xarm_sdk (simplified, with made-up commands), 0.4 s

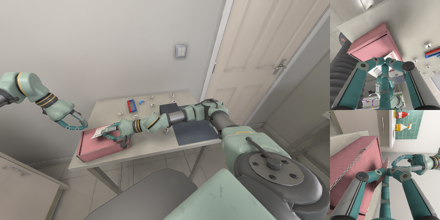R 513 27 980, 46 86 -23, 56 -8 83, 0, tips 0 -8 146, 5 3 146, -5 4 146. L 597 106 998, -14 -32 -94, 98 -19 -8, 3, tips 0 9 147, 8 -4 147, -8 -5 147. Base. Camera 98 -45 1405, 63 -40 -67, -53 -85 0
right.set_servo_cartesian([512.6, 26.8, 980.1, 105.6, -30.7, 143.5])
right.set_gripper_position(0)
right.move_thumb(0.0, -7.5, 146.2)
right.move_index(5.5, 3.2, 146.2)
right.move_middle(-5.3, 3.9, 146.2)
left.set_servo_cartesian([596.9, 105.8, 998.2, -174.9, 19.6, 80.9])
left.set_gripper_position(18)
left.move_thumb(0.0, 9.4, 146.9)
left.move_index(8.3, -4.5, 146.8)
left.move_middle(-8.4, -4.6, 146.9)
base.move(0.0, 0.0, 0.0)

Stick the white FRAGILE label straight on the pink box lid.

right.set_servo_cartesian([511.6, 26.6, 978.1, 105.8, -31.6, 143.4])
right.set_gripper_position(65)
right.move_thumb(0.0, 8.0, 137.1)
right.move_index(-13.7, -7.9, 132.0)
right.move_middle(13.7, -8.1, 132.2)
left.set_servo_cartesian([596.7, 105.7, 998.3, -174.9, 19.5, 80.9])
left.set_gripper_position(19)
left.move_thumb(0.0, 9.4, 147.1)
left.move_index(8.7, -4.5, 147.0)
left.move_middle(-8.4, -4.4, 146.9)
